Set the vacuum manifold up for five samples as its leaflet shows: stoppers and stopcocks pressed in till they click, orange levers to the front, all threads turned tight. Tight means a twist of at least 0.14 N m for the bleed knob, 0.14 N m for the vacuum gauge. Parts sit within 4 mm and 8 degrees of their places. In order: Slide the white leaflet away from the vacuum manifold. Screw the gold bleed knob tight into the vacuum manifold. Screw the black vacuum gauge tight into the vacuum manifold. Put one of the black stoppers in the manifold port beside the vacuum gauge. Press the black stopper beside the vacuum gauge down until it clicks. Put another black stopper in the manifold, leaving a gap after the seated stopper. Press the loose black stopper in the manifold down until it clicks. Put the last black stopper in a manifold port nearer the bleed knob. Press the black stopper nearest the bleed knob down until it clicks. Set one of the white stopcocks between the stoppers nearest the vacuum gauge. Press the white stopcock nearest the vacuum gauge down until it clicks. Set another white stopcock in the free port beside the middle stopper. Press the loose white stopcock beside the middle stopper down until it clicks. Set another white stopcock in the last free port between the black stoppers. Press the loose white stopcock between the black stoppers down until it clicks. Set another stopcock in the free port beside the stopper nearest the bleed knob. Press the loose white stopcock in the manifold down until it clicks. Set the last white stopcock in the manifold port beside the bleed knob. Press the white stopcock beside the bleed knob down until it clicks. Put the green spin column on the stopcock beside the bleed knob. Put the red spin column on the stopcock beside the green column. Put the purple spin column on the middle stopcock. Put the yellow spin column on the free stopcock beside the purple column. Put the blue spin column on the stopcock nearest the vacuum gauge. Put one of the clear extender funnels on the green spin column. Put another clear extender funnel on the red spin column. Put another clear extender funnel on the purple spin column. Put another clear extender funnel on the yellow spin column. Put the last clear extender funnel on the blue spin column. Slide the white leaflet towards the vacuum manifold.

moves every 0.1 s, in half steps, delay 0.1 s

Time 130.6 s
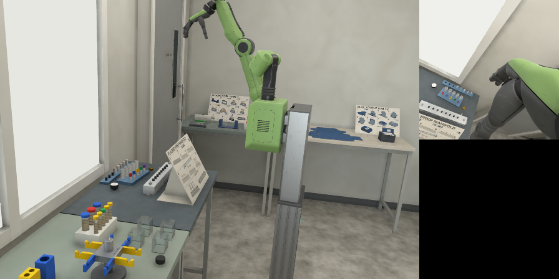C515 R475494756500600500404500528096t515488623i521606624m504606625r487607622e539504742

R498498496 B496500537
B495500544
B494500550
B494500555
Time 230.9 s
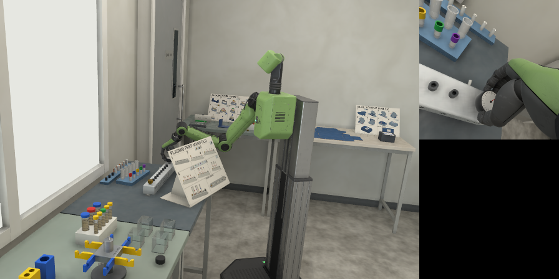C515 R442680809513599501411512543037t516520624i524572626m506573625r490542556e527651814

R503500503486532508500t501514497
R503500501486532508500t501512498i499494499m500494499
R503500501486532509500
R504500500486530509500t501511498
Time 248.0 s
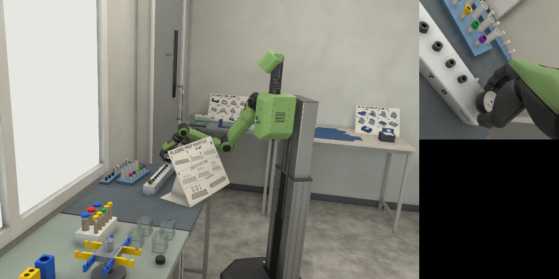C515 R442681809510595530401512497041t515519624i524575626m506575626r490540566e529653813

Rt501508499i500495499m500496499r500500499
Rt501517497i499491498m500492498r500500497
Rt502522494i499488497m500489496
R500500500500502500500t501521495r500500497
R501500502494514500500t501522494i499487497m499488496r500500497
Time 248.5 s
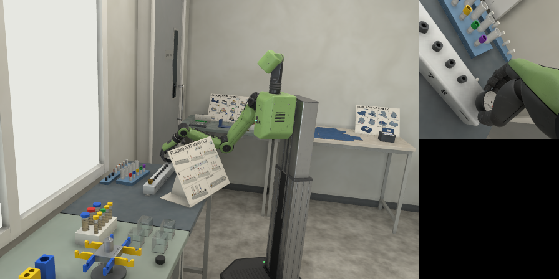C515 R442681809511595530401512498037t515521624i524573625m506573625r490540563e529653813

R499498503487526501500t501522495
R500498504485532499500r500500497
R500498506485534501500t504522495i498489498m500488497r500501497
R500498506486534503500t506520495i498490498m500489497
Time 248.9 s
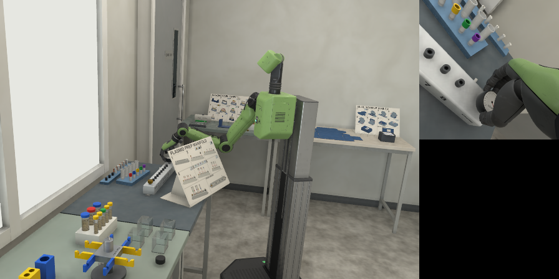C515 R442681809515597519402512515037t511521624i525572625m506573625r490540560e527652813

R502498506486536503500t508518496i498492498m500491498r500501498
R503498507484536504500t510516498i498493499m499492499r500501498
R503498507487536505500t512514498i498494499m499493499
R505498507487534505500t512513498i498495499r500501499
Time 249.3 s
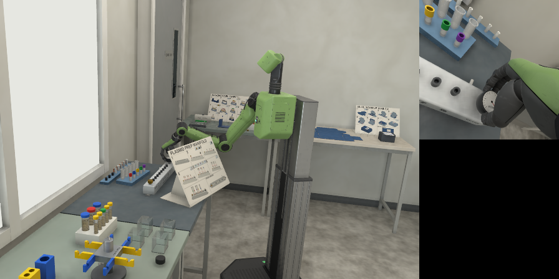C515 R442681809514599505408511537037t509521624i525571625m507574625r490542557e527652814

R505500507487536505500t511510498i498496499m499493498r500501499
R505500509486536508500t506508498m499494498
R508500510486534509500t502508498m499491498
R507500508486534509500t501513498i498493499m500490498
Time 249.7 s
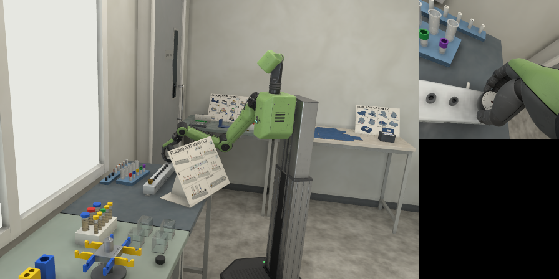C515 R442681809508599491419512558037t518521624i524572625m506575625r490543556e528652815

R507500506486532509500t502520496i498490498m500487497
R506500504491520505500t503522495i498489498m499486496
Rt504520495i498491498m499487496
Rt505516496i498492498m499490497
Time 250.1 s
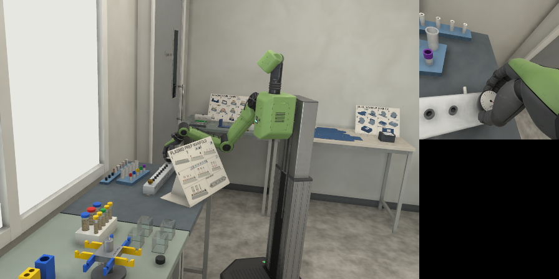C515 R442681809500599483429512570036t514522624i524571625m507575625r490543556e529652816

Rt505513497i498494499m499491498
R503498501500500500500t505512498i498495499m499492498
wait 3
R502498499500500500500
hold
hold
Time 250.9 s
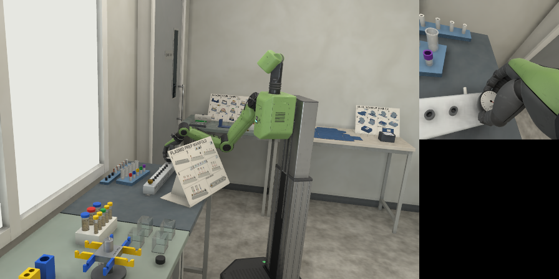C515 R442680809499599483429511569037t515521624i524572625m506575625r490543556e530652816

hold
R502498499500500500500
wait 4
Rt503507499i499497499m500495499
Rt500501500i500499500m500499500
Rt500499500i500501500m500501500
Rt500497500i500503500m500502500
R500500500t500496500i500504500m500503500
Rt500495500i500506500m500504500r500499502
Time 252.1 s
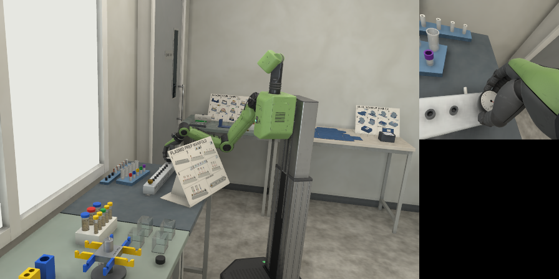C515 R442680809499599483429511569043t514518624i524575626m506578626r490543556e530652816

R500500500t501496500i500504500r500499505
Rt501498500m500500499r500499505
Rr500499505
Rr500499505
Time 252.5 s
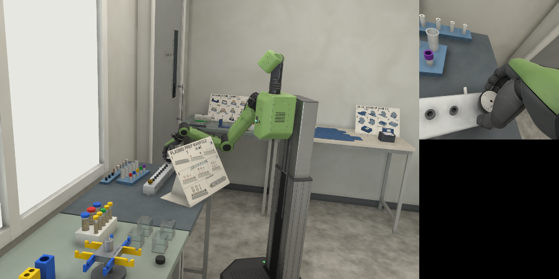C515 R442680809499599483429511569049t515515624i524579626m506580625r490542561e530652816

Rm500499500r500499505
hold
hold
hold
hold
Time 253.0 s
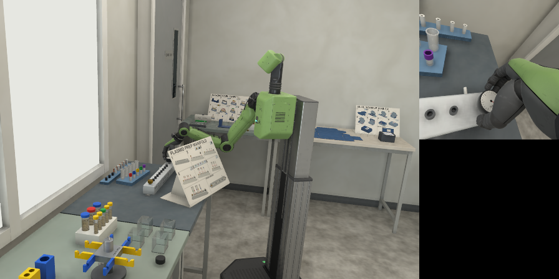C515 R442680809499599483429511569049t515515624i524579626m506579625r490541566e530652816

R501500502499502498500
hold
hold
hold
R503484501500502500500t500492500i500507500m500508501
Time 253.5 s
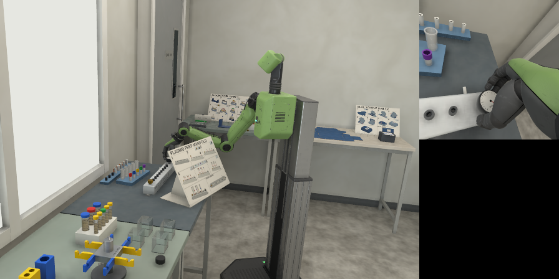C515 R442680809500599483430512570049t515515624i524579626m506579625r490541566e529652816

R505466502502504499500t500485500i500515500m500515501
R505452502502504499500m500514500
R503450501500506500500
R500466500
